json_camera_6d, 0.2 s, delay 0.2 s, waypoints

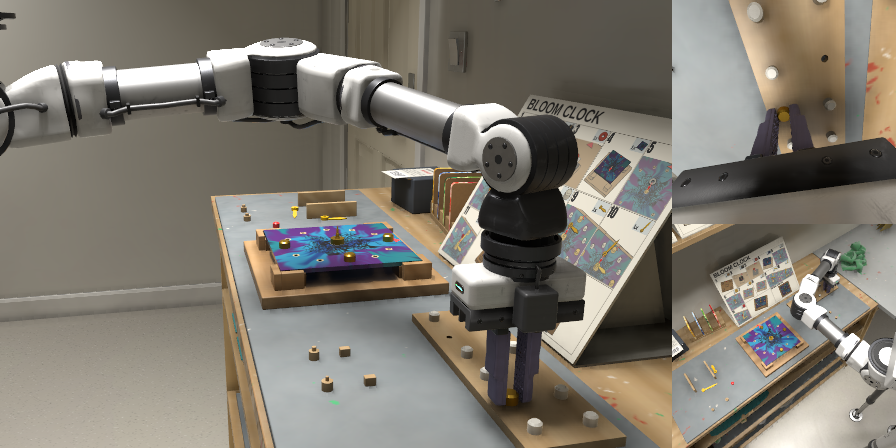R 165 155 649, 0 96 27, 98 -6 21, 15. Base. Camera 1182, 0 -96 -27
{"arm": {"position": [0.165, 0.155, 0.649], "rotation": [-0.216, -0.263, 0.940, 0.976, -0.062, 0.207], "gripper": 0.015}, "base": [0.000, 0.000, 0.000]}

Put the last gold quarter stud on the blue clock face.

{"arm": {"position": [0.165, 0.141, 0.651], "rotation": [-0.211, -0.268, 0.940, 0.977, -0.056, 0.203], "gripper": 0.000}, "base": [0.000, 0.000, 0.000]}
